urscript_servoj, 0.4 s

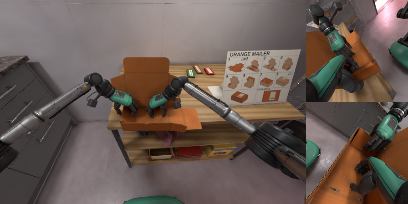R joints 55 29 -53 85 73 -74 -42, 515 -62 801, -1 -11 -99, 14 98 -11, 40, tips 15 19 124, 21 75 126, 4 75 125, -13 75 121, -28 77 109. L joints 60 36 -56 84 -91 74 123, 515 99 826, 0 2 -100, 2 100 2, 43, tips 15 -20 125, 21 -76 125, 4 -80 126, -12 -74 122, -27 -76 109. Torso joints 234. Base. Head -4 38. Camera 143 -6 1286, 70 -5 -72, -7 -100 1
servoj([0.9629, 0.5105, -0.9292, 1.4825, 1.2666, -1.2898, -0.7380]) # right
rq_move(148) # right
set_thumb([0.015, 0.019, 0.124]) # right
set_index([0.021, 0.075, 0.126]) # right
set_middle([0.004, 0.075, 0.125]) # right
set_ring([-0.013, 0.075, 0.121]) # right
set_little([-0.028, 0.077, 0.109]) # right
servoj([1.0387, 0.6344, -0.9702, 1.4601, -1.5896, 1.2981, 2.1419]) # left
rq_move(140) # left
set_thumb([0.015, -0.020, 0.125]) # left
set_index([0.021, -0.076, 0.125]) # left
set_middle([0.004, -0.080, 0.126]) # left
set_ring([-0.012, -0.074, 0.122]) # left
set_little([-0.027, -0.076, 0.109]) # left
set_torso([0.234])
set_base([0.000, 0.000, 0.0000])
set_head([-0.0690, 0.6638])

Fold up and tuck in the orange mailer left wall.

servoj([0.9609, 0.5066, -0.9449, 1.4678, 1.2505, -1.2939, -0.7419]) # right
rq_move(147) # right
set_index([0.022, 0.074, 0.126]) # right
servoj([1.0328, 0.6313, -0.9745, 1.4235, -1.5830, 1.3047, 2.0947]) # left
rq_move(156) # left
set_thumb([0.015, -0.026, 0.124]) # left
set_index([0.021, -0.077, 0.125]) # left
set_middle([0.004, -0.081, 0.126]) # left
set_ring([-0.012, -0.075, 0.121]) # left
set_little([-0.027, -0.068, 0.109]) # left
set_base([0.000, 0.000, 0.0001])
